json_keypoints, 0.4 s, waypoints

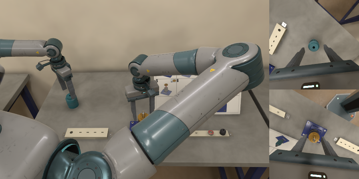R 501 -205 962, 0 0 -100, -56 83 0, 65. L 564 223 948, 0 0 -100, 48 88 0, 87. Base. Camera -98 -412 1654, 71 28 -65, 32 -94 -6
{"right": {"points": [501.6, -204.4, 1082.1, 524.8, -240.3, 962.2, 477.5, -169.4, 962.1]}, "left": {"points": [564.0, 223.0, 1068.1, 590.0, 270.1, 948.2, 538.9, 175.9, 948.0]}, "base": [0.0, 0.0, 0.000]}

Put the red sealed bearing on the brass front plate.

{"right": {"points": [504.7, -220.7, 1144.6, 527.4, -254.7, 1024.6, 481.4, -186.5, 1024.7]}, "left": {"points": [564.6, 223.2, 1068.1, 590.6, 269.8, 948.0, 538.1, 176.3, 948.3]}, "base": [0.3, -0.1, 0.000]}
